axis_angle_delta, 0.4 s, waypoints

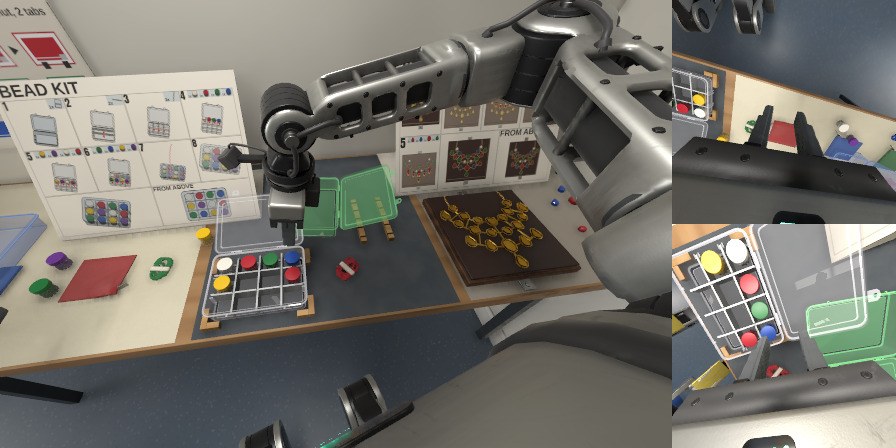R 412 -69 87, 11 10 -99, 93 -36 6, 41. L 350 283 172, 0 -1 -100, 20 98 -1, 31. Base. Head -23 49. Camera 112 -31 429, 61 -26 -75, -39 -92 0

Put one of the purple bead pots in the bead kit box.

right position: 1.7 -7.4 -1.2; rotation: 0.78 0.32 -0.54 5.9
left position: 0.0 0.0 0.0; rotation: 0.98 -0.17 0.06 0.1
base: 0.0 0.0 0.0
